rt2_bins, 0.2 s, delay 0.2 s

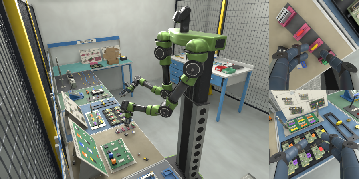R 439 -430 1073, 80 -18 -57, -23 -97 0, 30, tips 0 -24 145, 12 23 146, -12 23 146. L 447 -150 912, 9 1 -100, -63 -78 -7, 25, tips 0 21 145, 12 -20 147, -12 -21 147. Base. Camera 701 1094 1866, -23 -87 -43, -96 28 -5

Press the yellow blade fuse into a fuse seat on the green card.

0 128 128 128 128 128 128 194 128 128 128 128 128 128 128 128 128 128 129 123 128 128 128 239 128 124 127 128 130 128 128 131 127 128 128 128
